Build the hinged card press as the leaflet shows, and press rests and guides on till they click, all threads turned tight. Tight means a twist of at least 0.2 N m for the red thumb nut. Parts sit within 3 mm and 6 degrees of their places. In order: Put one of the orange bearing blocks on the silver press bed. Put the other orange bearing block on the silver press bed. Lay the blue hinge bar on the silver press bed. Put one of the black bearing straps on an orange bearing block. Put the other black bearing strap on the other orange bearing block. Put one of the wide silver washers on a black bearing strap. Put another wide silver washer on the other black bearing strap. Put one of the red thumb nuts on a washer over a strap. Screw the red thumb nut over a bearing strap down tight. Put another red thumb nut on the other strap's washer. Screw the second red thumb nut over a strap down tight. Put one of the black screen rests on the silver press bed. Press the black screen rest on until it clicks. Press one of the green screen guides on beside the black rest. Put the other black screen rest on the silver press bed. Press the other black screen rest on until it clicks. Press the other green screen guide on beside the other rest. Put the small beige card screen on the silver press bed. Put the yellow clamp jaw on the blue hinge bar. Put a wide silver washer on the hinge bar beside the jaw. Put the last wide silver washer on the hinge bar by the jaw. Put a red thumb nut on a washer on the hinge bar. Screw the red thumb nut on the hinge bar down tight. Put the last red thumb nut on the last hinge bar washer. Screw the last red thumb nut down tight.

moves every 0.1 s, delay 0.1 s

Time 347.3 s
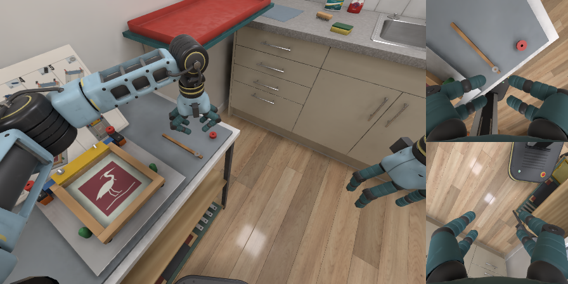C550 R588595295500600500400500497070t519457631i519543631m481543631r481457631e628551231 L488602349500600500598500522029t519523609i519477609m481477609r481523609e424558307 E505550

E558500
E591500
E615500
E621500
E608500
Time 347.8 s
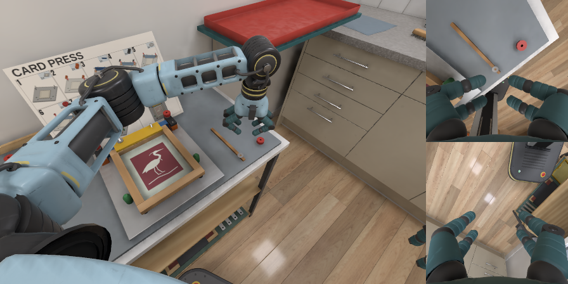C550 R605595258500600500406500534070t519457631i519543631m481543631r481457631e618551183 L532602345500600500599500484029t519523609i519477609m481477609r481523609e458558330 E527550

E578500
hold
hold
hold
hold
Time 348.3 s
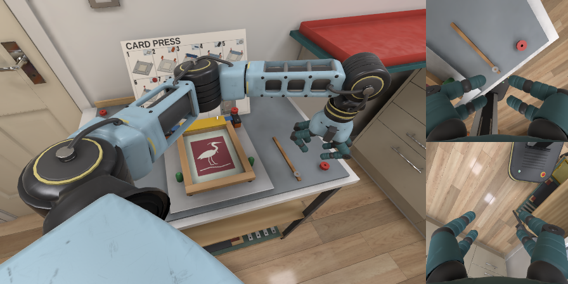C550 R608595222500600500422500563070t519457631i519543631m481543631r481457631e596551147 L568602328500600500588500452029t519523609i519477609m481477609r481523609e492558339 E546550

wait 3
L497508496500490500500
L496518491500479500500
L494533485500466500500
L493544481500458500500
L493547482500462500500
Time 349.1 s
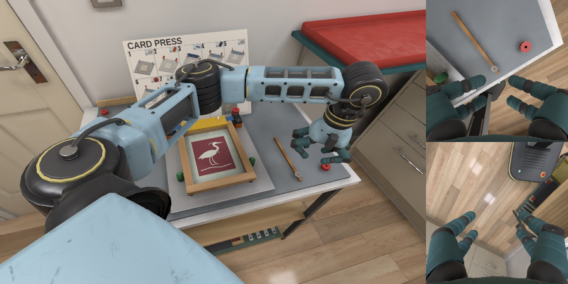C550 R608595222500600500423500563070t519457631i519543631m481543631r481457631e596551147 L567607326500600500595500468029t519523609i519477609m481477609r481523609e492561339 E546550

L494542487500471499500
L496532492500482499500
L497523496
L498515499
L498509500
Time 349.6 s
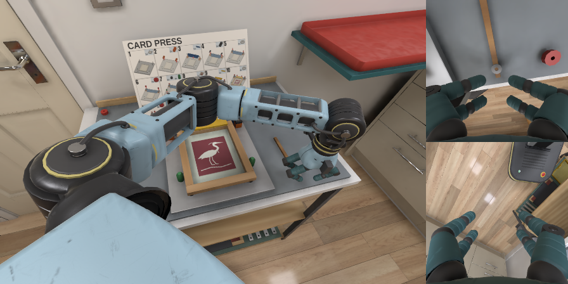C550 R608595222500600500423500563070t519457631i519543631m481543631r481457631e596551147 L566622321500600500600500506029t519523609i519477609m481477609r481523609e491568338 E546550

L499505500
L499503500
hold
hold
hold
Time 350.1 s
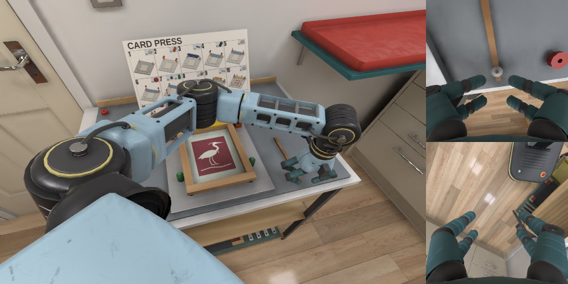C550 R608595222500600500423500563070t519457631i519543631m481543631r481457631e596551147 L566625321500600500600500507029t519523609i519477609m481477609r481523609e491569338 E546550

L498507500
L498513500
L498516500
L499515500
hold
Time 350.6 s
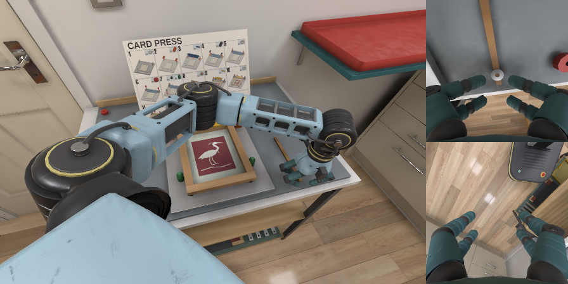C550 R608595222500600500423500563070t519457631i519543631m481543631r481457631e596551147 L566629321500600500600500507029t519523609i519477609m481477609r481523609e490571337 E546550

hold
L499501500
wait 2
Lt500495500i500505500m500505500r500495500
hold
Lt500495500i500505500m500505500r500495500
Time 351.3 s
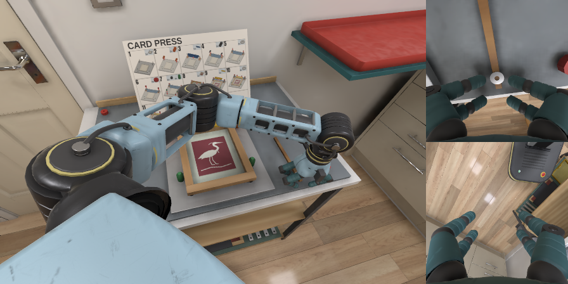C550 R608595222500600500423500563070t519457631i519543631m481543631r481457631e596551147 L566631321500600500600500507025t519520609i519479609m481479609r481521609e491572337 E546550

Lt500495500i500505500m500505500r500495500
Lt500495500i500505500m500505500r500495500
Lt500495500i500505500m500505500r500495500
Lt500495500i500505500m500505500r500495500
Lt500501500i500499500m500505500r500495500
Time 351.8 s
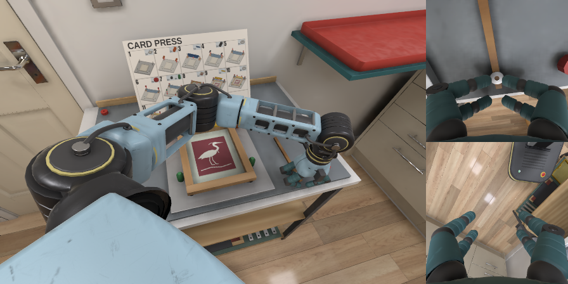C550 R608595222500600500423500563070t519457631i519543631m481543631r481457631e596551147 L566631321500600500600500507011t519513609i519486609m481486609r481514609e491571337 E546550

Lm500505500r500495500
Lm500505500r500495500
Li500499500m500505500r500495500
Lm500505500r500495500
Lt500498499i500503499m500501499r500499498
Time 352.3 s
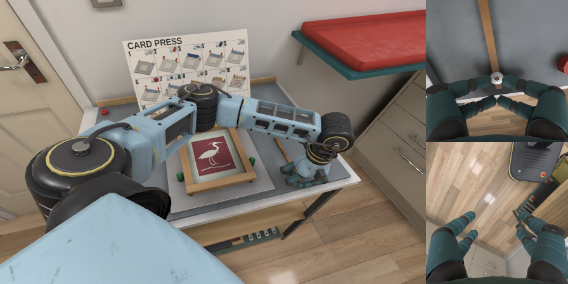C550 R608595222500600500423500563070t519457631i519543631m481543631r481457631e596551147 L566631321500600500600500507013t519515609i519485609m481492609r481507609e491572337 E546550

Lt500497498i500505497m500502497r500498496
hold
Lt500497499i500504498r500497497
Lm500502499r500497499
Lr500497499
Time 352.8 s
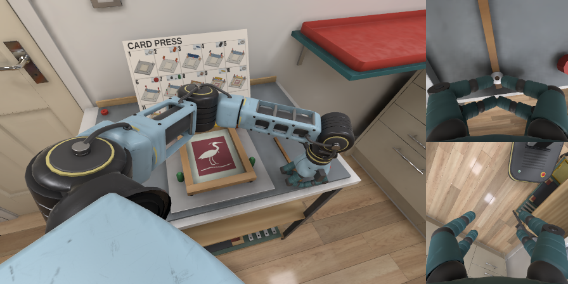C550 R608595222500600500423500563070t519457631i519543631m481543631r481457631e596551147 L566630321500600500600500507008t519512608i519488607m481494608r481506608e491572337 E546550

hold
Lm500503498
hold
L498498500
L498493500
L495486503500499500500
L490477508500497500500
L480473518500493500500
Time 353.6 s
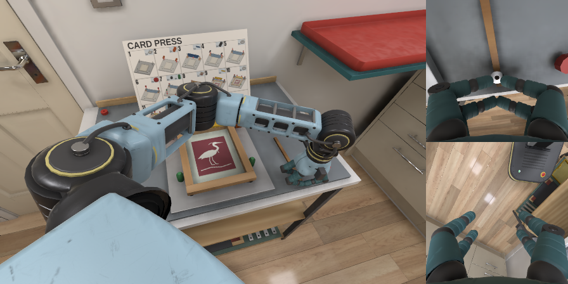C550 R608595222500600500423500563070t519457631i519543631m481543631r481457631e596551147 L565628321500600500600500507008t519512608i519487608m481494608r481506608e490571337 E546550

L468473528500489500500
L458477538500485500500
L452481543500483500500
L449484546500482501500
L448486547500482501500
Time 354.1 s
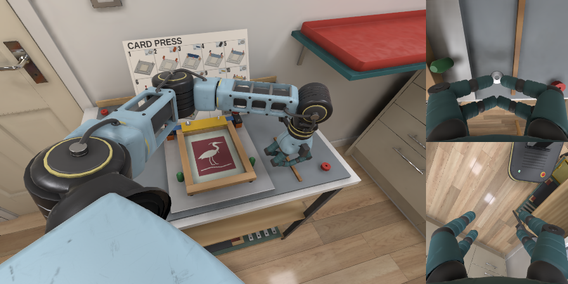C550 R608595222500600500423500563070t519457631i519543631m481543631r481457631e596551147 L552619334501600500597499524008t519512608i519487608m481494608r481506608e477567343 E546550

L447486547500482501500
L447487547500482501500
L447487546500482501500
L448487546500481500500
L448487546500481500500
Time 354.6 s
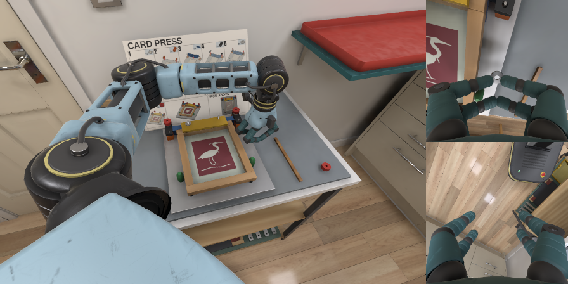C550 R608595222500600500423500563070t519457631i519543631m481543631r481457631e596551147 L532614352500600500588500547008t519512608i519487608m481494608r481506608e457563345 E546550

L448488546500482500500
L452491543500483501500
L459495537500486501500
L470500526501489501500
L481506516
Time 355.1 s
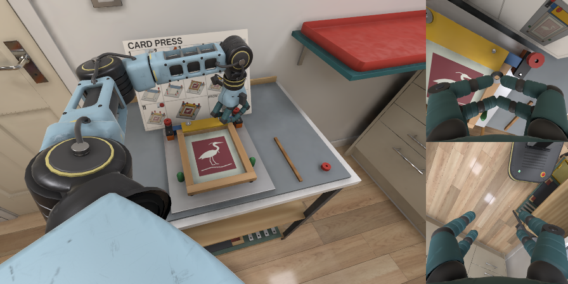C550 R608595222500600500423500563070t519457631i519543631m481543631r481457631e596551147 L514610369501600500575500566008t519512608i519487608m481494608r481506608e442559343 E546550

L491509507
L496508502
L498506500
L499504499
L499503499
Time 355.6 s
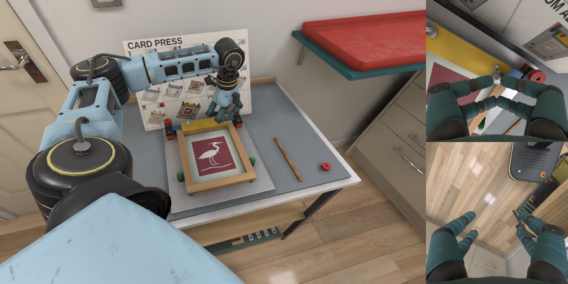C550 R608595222500600500423500563070t519457631i519543631m481543631r481457631e596551147 L510613372500600501572500569008t519512608i519487608m481494608r481506608e440559342 E546550

hold
hold
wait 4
L501499499
hold
hold
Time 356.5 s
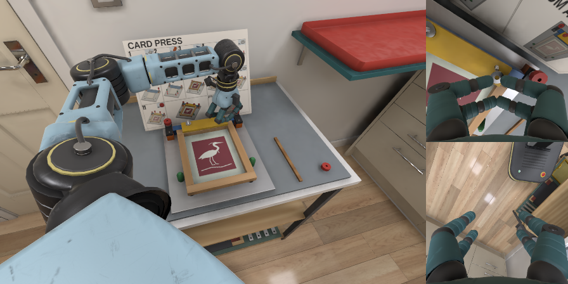C550 R608595222500600500423500563070t519457631i519543631m481543631r481457631e596551147 L510614372500600501572500569008t519512608i519487608m481494608r481506608e440559342 E546550

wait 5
L497500501499500499500
L495500503499500497500
L494501504498500496500
L494501504499500496500
L496503502
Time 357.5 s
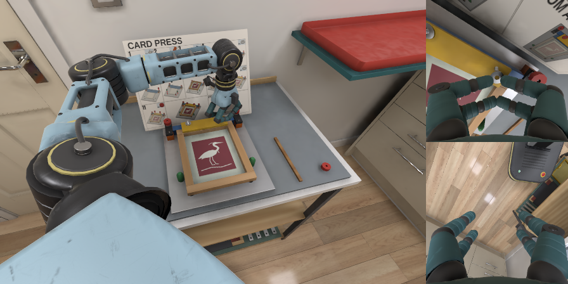C550 R608595222500600500423500563070t519457631i519543631m481543631r481457631e596551147 L509614373503600499572499569008t519512608i519487608m481494608r481506608e438559341 E546550

L498505501
L499508500
L499510499
L499511499
L499511499
